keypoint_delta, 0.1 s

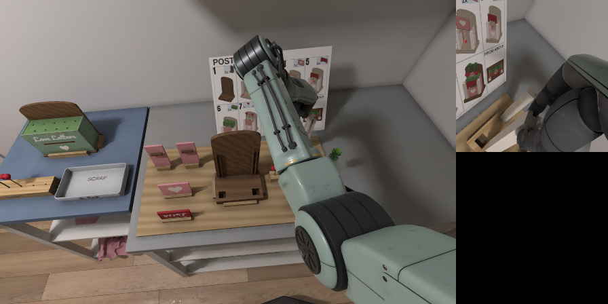R 152 492 470, 1 100 2, 94 -1 33, 6, tips 20 39 148, 21 74 149, 8 54 76, -14 52 67. Base. Camera 1506, -4 82 58, 100 5 0

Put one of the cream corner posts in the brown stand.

R497492486505499500491499502t501513496i502487496m500499501r500499500 B500500500
